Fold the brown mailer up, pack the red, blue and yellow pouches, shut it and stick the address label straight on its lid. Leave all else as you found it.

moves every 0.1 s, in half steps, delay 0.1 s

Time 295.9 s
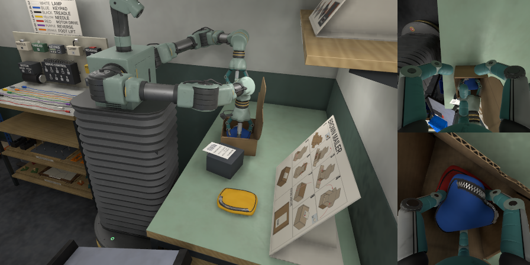C529 R547649513500600500516500599075t500455647i540523646m461523647e503579458 L548611574498599483594508534044t500530633i526485632m474485633e505560638

hold
Rt500488500i511506500m489506500
Rt500481500i516509500m483510500
Rt500483500i515509500m484509500
Rt500487500i511507500m488507500
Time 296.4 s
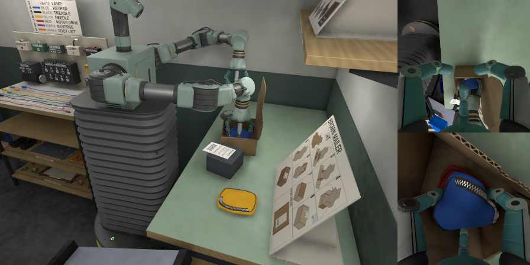C529 R547649513500600500516500599102t500441647i551529647m449530647e503579458 L548611574498599483594508534044t500530633i526485632m474485633e505560638

Rt500490500i508505500m492504500
hold
hold
Rt500500499
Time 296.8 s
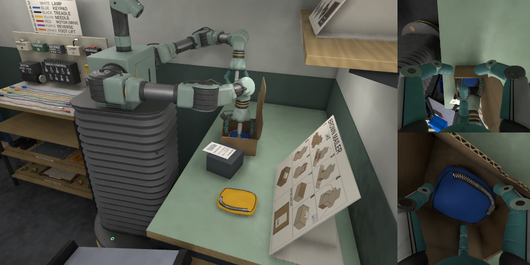C529 R547649513500600500516500599124t500429647i560535647m439535647e503579458 L548611574498599483594508534044t500530633i526485632m474485633e505560638

Rt500501500
hold
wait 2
R496470499
R496438499
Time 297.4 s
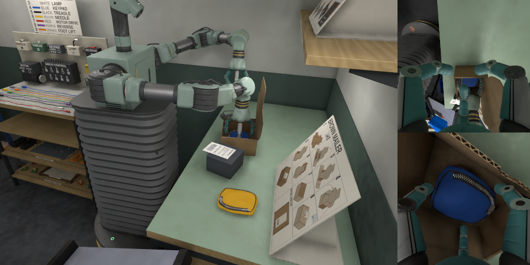C529 R547648513500600500516500599125t500429647i561535647m439535647e503578458 L548611574498599483594508534044t500530633i526485632m474485633e505560638

R496402499
R494390500
R494416500
R496454499
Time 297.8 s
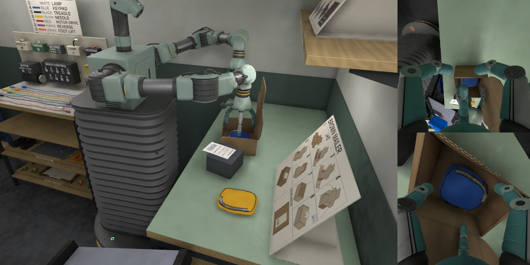C529 R546632513500600500516500599125t500429647i561535647m438535647e502568457 L548611574498599483594508534044t500530633i526485632m474485633e505560638

hold
hold
hold
R472488452499480499500t500495500i504502500m496503500
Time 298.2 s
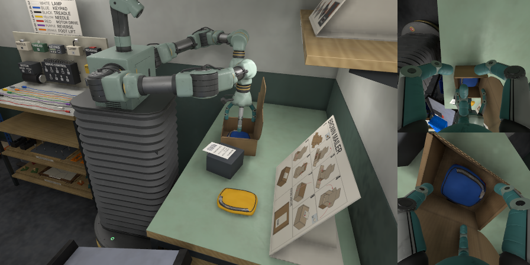C529 R546631513500600500516500599125t500429647i561535647m438535647e502567457 L548611574498599483594508534044t500530633i526485632m474485633e505560638

R447480404499458499500t500490500i510506499m490506499
R428474363500442500500t500490500i509505500
R424474353501438501500m495503500
R434476348500436503500
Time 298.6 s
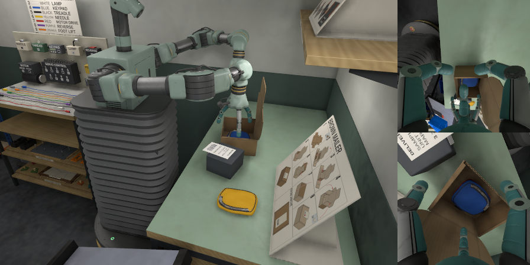C529 R539628497501600500492500600142t500419647i571541646m429541646e498563443 L548611574498598483594508534044t500530633i526485632m474485633e505560638

R447480347499434501500
R464486344499432501500
R478492342499432501500
R494496337500434500500
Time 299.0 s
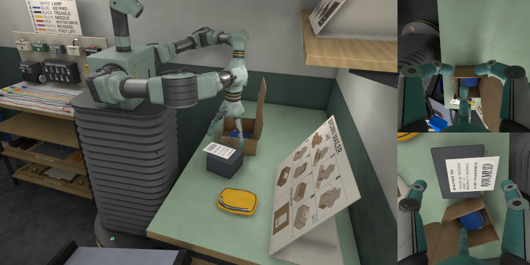C529 R530625468500600500450500587142t500418647i571541647m429541647e482558416 L548611574498598483594508534044t500530633i526485632m474485633e505560638

R504498336500434500500
R509500336500434500500
R511500337499432501500
R512502339497432500500
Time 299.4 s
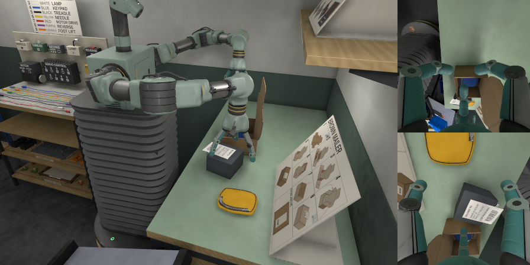C529 R531625443500600501424499565142t500418647i571541647m429541647e473558407 L548611573498599483594508534044t500530633i526485632m474485633e505560638

R511508346499434499500
R506540378499448499500
R503568418499466499500
R500564460
